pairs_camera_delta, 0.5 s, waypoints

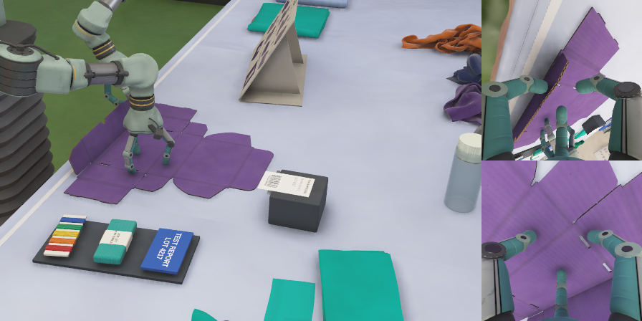R -240 -3 1633, -3 86 51, -100 -2 -3, 86, tips 0 -51 146, 44 26 147, -44 25 147. L -296 -163 1818, 45 83 34, 65 -56 51, 45, tips 0 31 133, 27 -15 133, -26 -15 133. Base. Camera 1656, 3 -86 -51

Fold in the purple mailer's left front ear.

R: position x=-5 y=+18 z=+8 rotation rx=-0.1 ry=-0.5 rz=-0.8 grip=+2 thumb thumb_x=+0 thumb_y=+1 thumb_z=+0 index index_x=-1 index_y=-1 index_z=+2 middle middle_x=+0 middle_y=+12 middle_z=+1 | L: position x=+55 y=+12 z=+13 rotation rx=-5.0 ry=-4.0 rz=+9.2 grip=+1 thumb thumb_x=+0 thumb_y=+0 thumb_z=+0 index index_x=+0 index_y=+0 index_z=+0 middle middle_x=+0 middle_y=+0 middle_z=+0 | base forward=+0 left=-1 turn_left=+0.0
